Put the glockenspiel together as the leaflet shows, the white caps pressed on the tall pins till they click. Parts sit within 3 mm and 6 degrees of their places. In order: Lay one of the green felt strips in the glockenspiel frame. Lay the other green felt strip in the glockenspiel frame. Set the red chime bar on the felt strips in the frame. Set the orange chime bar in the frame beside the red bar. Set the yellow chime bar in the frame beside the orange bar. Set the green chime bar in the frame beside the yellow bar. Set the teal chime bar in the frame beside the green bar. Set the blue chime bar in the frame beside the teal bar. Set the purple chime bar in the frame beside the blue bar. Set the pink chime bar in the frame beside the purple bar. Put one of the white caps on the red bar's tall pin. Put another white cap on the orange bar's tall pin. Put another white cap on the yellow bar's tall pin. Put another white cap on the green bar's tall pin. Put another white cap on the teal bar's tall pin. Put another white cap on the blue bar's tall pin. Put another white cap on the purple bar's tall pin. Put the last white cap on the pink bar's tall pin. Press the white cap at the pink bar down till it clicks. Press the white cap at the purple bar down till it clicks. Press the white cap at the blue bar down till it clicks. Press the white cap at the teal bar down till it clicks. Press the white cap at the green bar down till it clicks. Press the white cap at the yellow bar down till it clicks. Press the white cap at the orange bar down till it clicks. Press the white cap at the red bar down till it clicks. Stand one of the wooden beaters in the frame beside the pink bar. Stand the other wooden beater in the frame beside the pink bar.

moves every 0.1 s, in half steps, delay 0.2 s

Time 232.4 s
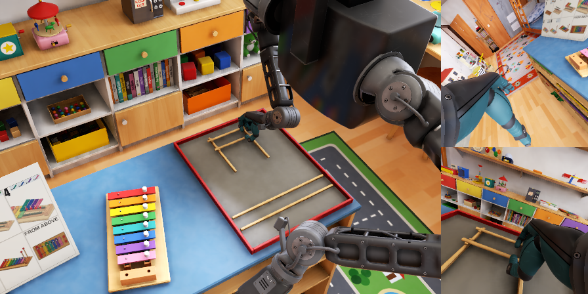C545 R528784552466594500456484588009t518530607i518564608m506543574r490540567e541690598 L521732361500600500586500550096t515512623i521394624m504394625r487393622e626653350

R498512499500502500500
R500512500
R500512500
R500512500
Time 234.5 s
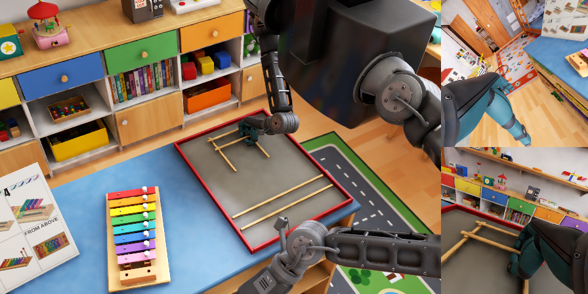C545 R527790552466594501457484589002t518534607i519559608m506543574r490540567e543693596 L521732361500600500586500550096t515512623i521394624m504394625r487393622e626653350

Rt500497499i500494499
Rt500500499i500499499r500500499
Rt500504498i501497498m500500498r500500498
Rt500507498i501496497m500500497r500500497
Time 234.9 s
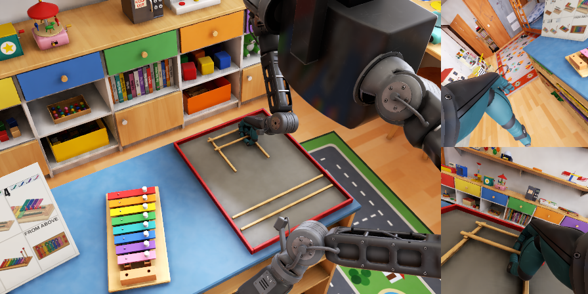C545 R527790552466594501457484589002t518532606i519554608m506543574r490540566e542693596 L521732361500600500586500550096t515512623i521394624m504394625r487393622e626653350

Rt501506497i501495497m500500497r500500497
Rt501506498i501495498m500500497r500500497
Ri501494498m500500497r500500497
Rm500500497r500500497
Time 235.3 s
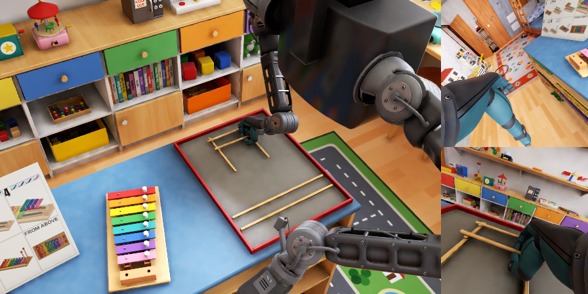C545 R527790552466594501457484589000t518535605i519553607m506543571r490541563e542693596 L521732361500600500586500550096t515512623i521394624m504394625r487393622e626653350

Rt500506498m500500497r500500497
Ri501494496m500500497r500501497
hold
Rm500500497r500501498
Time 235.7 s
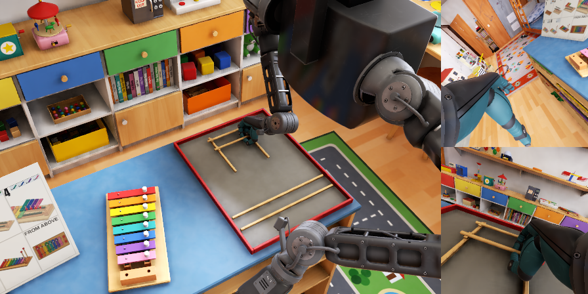C545 R527790552466594501457484589000t518535606i520553608m506544568r490541560e542693596 L521732361500600500586500550096t515512623i521394624m504394625r487393622e626653350

hold
Rm500501497r500501498
Rt501504498i500496498m500501499r500501499
Rt500501499i500499499m500500501r500500501
Rt500499500i500501500
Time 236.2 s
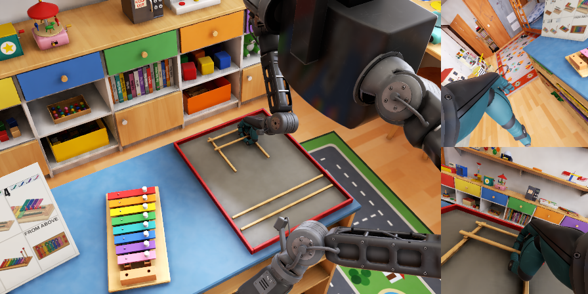C545 R527790552466594501457484589000t518535606i520552608m506544563r490542556e542693596 L521732361500600500586500550096t515512623i521394624m504394625r487393622e626653350

Rt500496501i500503500r500499501
R502502501t500495501i500504500
hold
R500500500498500499500t500499499i500505500m500500502r500500502
